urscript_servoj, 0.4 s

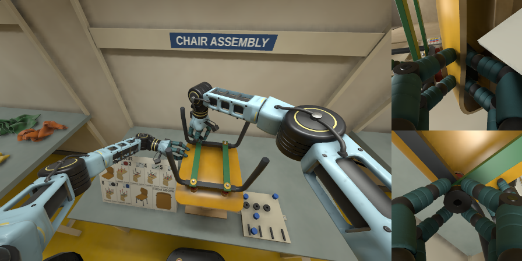R joints 96 -1 -102 54 -78 84 94, 546 25 1057, 0 0 -100, -76 65 0, 10, tips 19 -14 130, 19 12 131, -19 12 131, -19 -12 130. L joints 56 36 -82 56 -19 72 61, 512 88 979, -11 -98 -17, 10 16 -98, 1, tips 18 10 130, 19 -7 130, -19 -7 131, -19 11 130. Torso joints 797. Base. Camera 137 8 1501, 72 6 -70, 8 -100 0
servoj([1.6730, -0.0154, -1.7797, 0.9507, -1.3659, 1.4607, 1.6455]) # right
rq_move(233) # right
set_thumb([0.019, -0.014, 0.130]) # right
set_index([0.019, 0.012, 0.131]) # right
set_middle([-0.019, 0.012, 0.131]) # right
set_ring([-0.019, -0.012, 0.130]) # right
servoj([0.9781, 0.6324, -1.4310, 0.9700, -0.3321, 1.2647, 1.0704]) # left
rq_move(253) # left
set_thumb([0.018, 0.010, 0.130]) # left
set_index([0.019, -0.007, 0.130]) # left
set_middle([-0.019, -0.007, 0.131]) # left
set_ring([-0.019, 0.011, 0.130]) # left
set_torso([0.797])
set_base([0.000, 0.000, 0.0000])

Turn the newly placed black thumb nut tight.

servoj([1.6577, -0.0172, -1.7494, 0.9459, -1.3966, 1.4785, 0.9027]) # right
rq_move(212) # right
set_thumb([0.019, -0.017, 0.131]) # right
set_index([0.019, 0.017, 0.131]) # right
set_middle([-0.019, 0.017, 0.131]) # right
set_ring([-0.019, -0.017, 0.131]) # right
servoj([0.9830, 0.6379, -1.4345, 0.9787, -0.3383, 1.2582, 1.0754]) # left
rq_move(255) # left
set_thumb([0.018, -0.017, 0.112]) # left
set_index([0.020, 0.025, 0.109]) # left
set_middle([-0.018, 0.026, 0.109]) # left
set_ring([-0.018, -0.030, 0.093]) # left
set_base([0.000, 0.000, -0.0001])
